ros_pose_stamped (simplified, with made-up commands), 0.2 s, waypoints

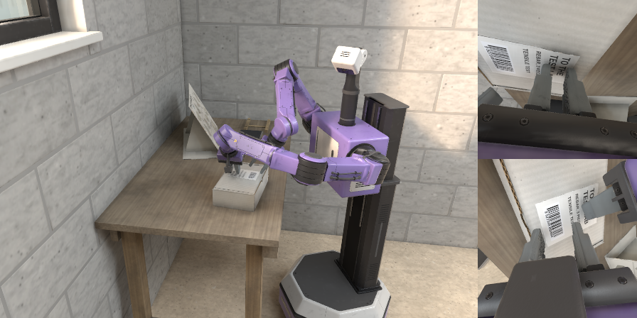R 422 10 117, 44 -25 -86, 75 -43 50, 40. L 505 -31 94, -25 -44 -86, 87 -49 0, 20. Base. Camera 827 1336 801, -22 -88 -43, -97 24 0
right_pose: {position: {x: 0.4222, y: 0.0105, z: 0.1169}, orientation: {x: 0.834, y: 0.487, z: 0.131, w: 0.224}}
right_gripper: {position: 0.0402}
left_pose: {position: {x: 0.5054, y: -0.0306, z: 0.0936}, orientation: {x: 0.833, y: 0.487, z: -0.226, w: 0.134}}
left_gripper: {position: 0.0200}
base: {forward: 0.0000, left: 0.0000, turn_left: 0.000}

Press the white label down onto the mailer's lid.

right_pose: {position: {x: 0.3934, y: -0.0205, z: 0.1430}, orientation: {x: 0.834, y: 0.486, z: 0.132, w: 0.225}}
left_pose: {position: {x: 0.5063, y: -0.0303, z: 0.0895}, orientation: {x: 0.833, y: 0.490, z: -0.224, w: 0.128}}
base: {forward: 0.0000, left: 0.0000, turn_left: 0.001}
